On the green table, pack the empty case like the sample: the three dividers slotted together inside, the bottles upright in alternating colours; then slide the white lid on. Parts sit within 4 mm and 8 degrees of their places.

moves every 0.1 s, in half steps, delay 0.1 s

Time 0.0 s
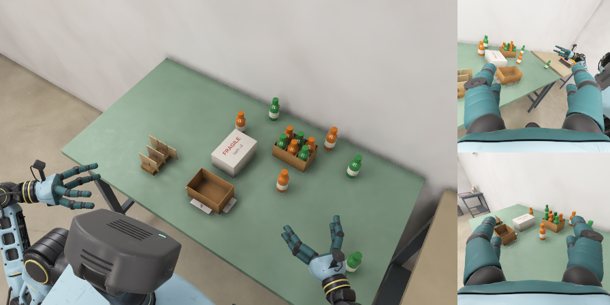C555 R547721347476507597597508523112t519434631i519566631m481566631r481434631e514757247 L402715377598507517518461410112t519566631i519434631m481434631r481566631e368752307

hold
B500502499
B500507496
B499514491
R496498501 B499522486
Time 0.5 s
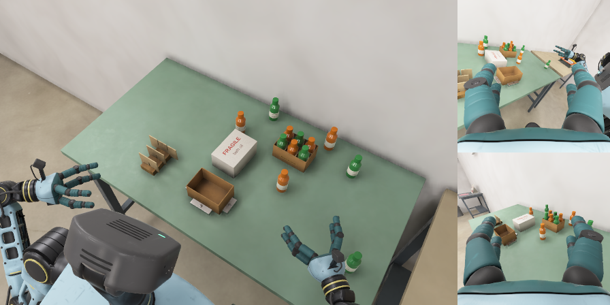C555 R546722347477507597597508522112t519434631i519566631m481566631r481434631e511757248 L401715378599507516517461410112t519566631i519434631m481434631r481566631e366752309

L493502501 B499529482
B499536479
B499542475
B499548471
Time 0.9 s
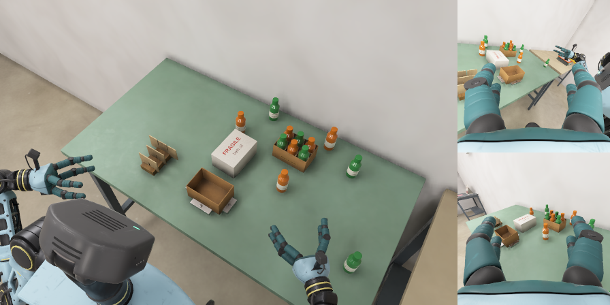C555 R535721346483507598598508516112t519434631i519566631m481566631r481434631e495757249 L393715387599507509511461409112t519566631i519434631m481434631r481566631e354752320

B499553468
B499557466
B499561463
B500565461
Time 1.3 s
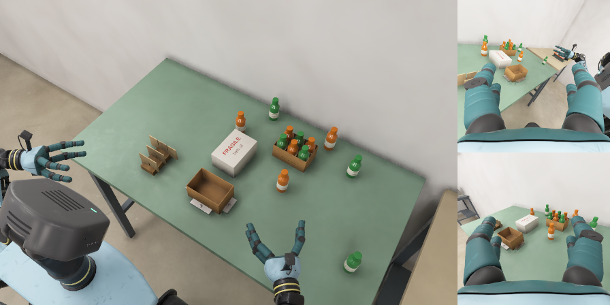C555 R519721347494507600600508506112t519434631i519566631m481566631r481434631e470757254 L382715401600507499502461408112t519566631i519434631m481434631r481566631e336752339

B500567459
B499568459
B499569458
B499570458
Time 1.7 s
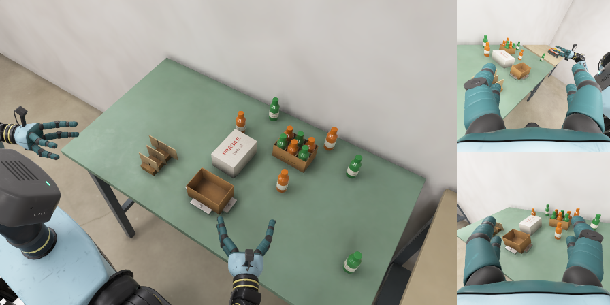C555 R500721350506507600600508494112t519434631i519566631m481566631r481434631e440757264 L371715421599507487491461408112t519566631i519434631m481434631r481566631e318752364

B500569458
L501500502 B500568459
B499565460
B499562462
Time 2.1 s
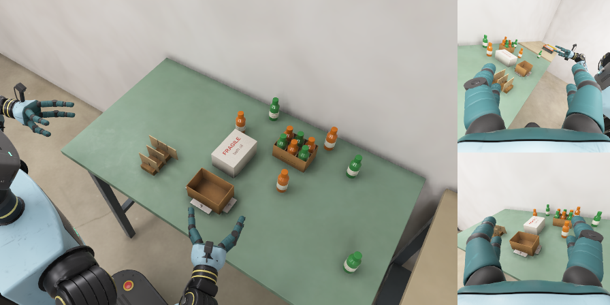C555 R482721355518507598598508481112t519434631i519566631m481566631r481434631e411757277 L362715442597507475479461410112t519566631i519434631m481434631r481566631e303752392

B499558465
B499554468
B499549471
B499544474
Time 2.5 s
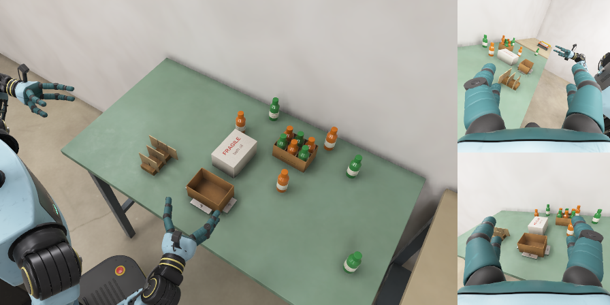C555 R467721361528507596596507472112t519434631i519566631m481566631r481434631e390757290 L357715459594507466471461413112t519566631i519434631m481434631r481566631e293752415

B499537477
B499530481
B499524486
B500517490
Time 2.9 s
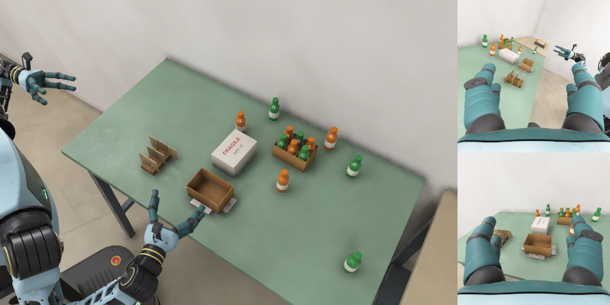C555 R459721365533507594594508466112t519434631i519566631m481566631r481434631e378757299 L355715469591507460466461415112t519566631i519434631m481434631r481566631e288752429

B500509494
hold
hold
hold
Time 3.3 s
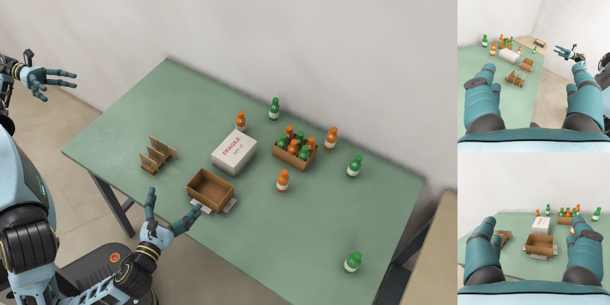C555 R458721366534507594593508465112t519434631i519566631m481566631r481434631e376757301 L355715471591507459465461415112t519566631i519434631m481434631r481566631e287752431

hold
hold
Rt500504500i500496500m500496500r500504500 L514506501503502500500t500495500i500505500m500505500r500495500
Rt500512500i500488500m500488500r500512500 L534512497507504502500t500488500i500512500m500512500r500488500
